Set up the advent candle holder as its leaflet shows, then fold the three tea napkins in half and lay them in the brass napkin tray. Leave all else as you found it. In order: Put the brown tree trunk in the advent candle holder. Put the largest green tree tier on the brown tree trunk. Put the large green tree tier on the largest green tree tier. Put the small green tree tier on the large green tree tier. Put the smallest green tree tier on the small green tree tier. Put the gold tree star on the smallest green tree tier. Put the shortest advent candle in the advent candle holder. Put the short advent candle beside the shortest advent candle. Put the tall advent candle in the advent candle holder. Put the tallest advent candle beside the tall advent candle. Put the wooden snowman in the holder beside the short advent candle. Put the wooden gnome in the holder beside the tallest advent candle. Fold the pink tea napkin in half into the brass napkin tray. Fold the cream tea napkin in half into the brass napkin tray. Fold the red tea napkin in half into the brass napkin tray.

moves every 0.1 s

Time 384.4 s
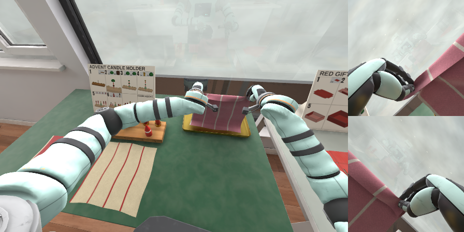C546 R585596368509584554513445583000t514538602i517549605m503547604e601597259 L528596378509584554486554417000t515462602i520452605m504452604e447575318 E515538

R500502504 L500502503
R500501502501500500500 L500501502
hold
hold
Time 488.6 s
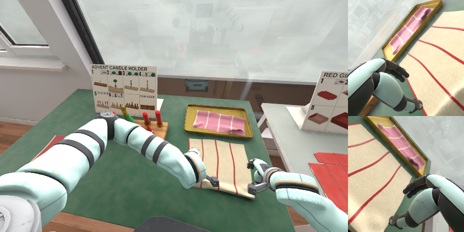C546 R572631297500600499522501598051t513507605i518571605m503572606e615605219 L518631309499600499478499403051t512492605i518429605m503429605e445578317 E515538

R501506515501500500500 L502506516e496498500
R501506511 L501506511
R500505507 L500505506
R500502503 L499502503
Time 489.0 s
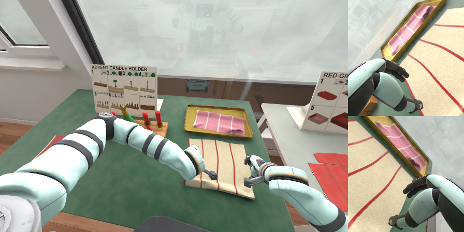C546 R573634302500600500522500598051t513507605i518571605m503572606e613606222 L519634314500600500477500403051t512492605i518429605m503429605e444579317 E515538

R500499500
hold
L500499499
R499499500
R499501502500499500500 L501502500500499500500
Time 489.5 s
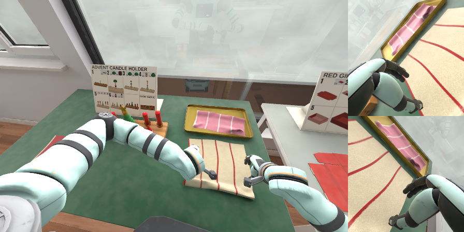C546 R573635302500600500522500598051t513507605i518571605m503572606e613606222 L519635314500600500478500403051t512492605i518429605m503429605e444579317 E515538

R500504505500498500500 L502505500500498500500
R500509506500498500500 L502509500500497500500
R500513506500498500500 L502512500500497500500
R500512504501498500500 L501512500
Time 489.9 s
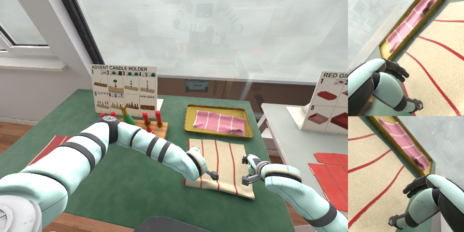C546 R573640305500600500519500598051t513507605i517571605m503572606e613606222 L520640315500600499482499402051t512492605i518429605m503429605e446582316 E515538

R499510502 L501510499501499500500
R499508500500499499500 L500508499
R499506499 L499506499
R499503499500500500500 L499503500
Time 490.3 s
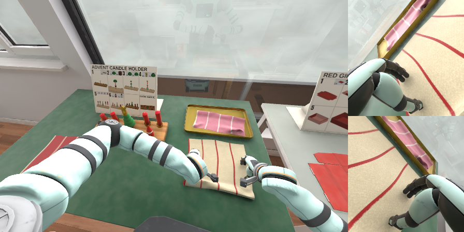C546 R573644305500600500517500598051t513507605i517571605m503572606e612607222 L520644315500600500482500402051t512492605i518429605m503429605e446584315 E515538

R499501500 L499501499
R499500500 L499501499
R499500499
hold
hold
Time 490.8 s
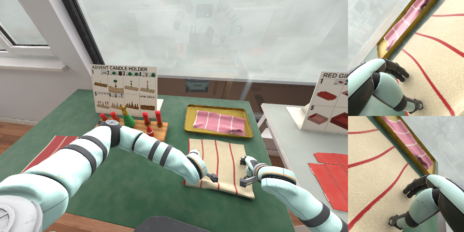C546 R573644306500600500518500598051t513507605i517571605m503571605e612607222 L520644315500600501482500402051t512492605i518429605m503428605e447585315 E515538

Rt500504500i500497500m500499500 Lt500497500i500503500m500501500
Rt500513499i500491500m500496500 Lt501487499i500509500m500504500
Rt501522497i500486499m500492499 Lt502478497i499514499m500507499
Rt501523496i500486498m500491499 Lt502476496i499514498m500509499
Rt501519496i500488498m500489499 Lt502479495i500513497m500511498
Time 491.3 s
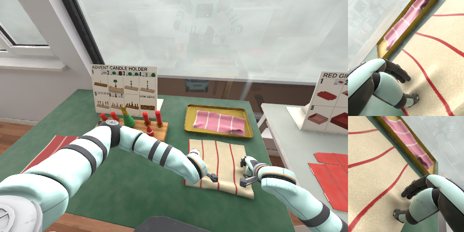C546 R573644306500600500518500598025t513525603i517559604m503566604e612607222 L520644315500600500482500402026t514476603i517441604m503433604e447585315 E515538

Rt499488502i500507501m500499501 Lt500492498i500508499m500509500
Rt499482503i500511502m500503501 Lt499501500i500502500
Rm500505501 Lt499506503
Rt500490501i500507501m500505501 Lt499507503i500498502
